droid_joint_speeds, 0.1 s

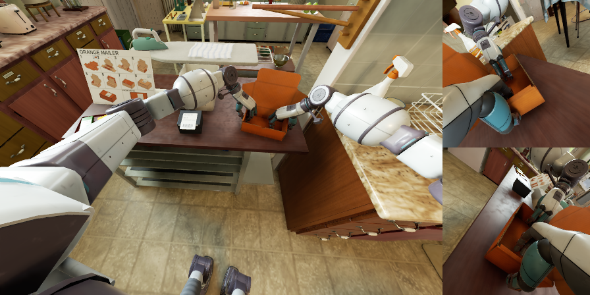R joints 90 36 -81 76 98 -55 -61, 807 -111 28, 15 -6 -99, 4 100 -5, 57, tips 21 20 153, 30 98 155, 6 97 155. L joints 81 30 -63 69 92 -67 -63, 817 94 29, 7 1 -100, -2 100 0, 4, tips 22 -53 149, 30 -76 153, 6 -78 152. Torso joints 490. Base. Head 18 55. Camera 175 25 624, 55 18 -82, 31 -95 0

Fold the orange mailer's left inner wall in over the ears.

[0.04, 0.01, 0.01, 0.04, -0.01, -0.04, 0.05, 0.46, 0.001, -0.025, 0.000, 0.000, 0.026, -0.009, 0.000, 0.031, 0.008, 0.00, 0.01, 0.00, 0.00, 0.01, 0.00, -0.01, 1.00, -0.004, 0.041, 0.021, -0.003, -0.021, 0.011, -0.001, -0.013, 0.006, 0.000, 0.000, 0.000, 0.00, 0.00, 0.00]
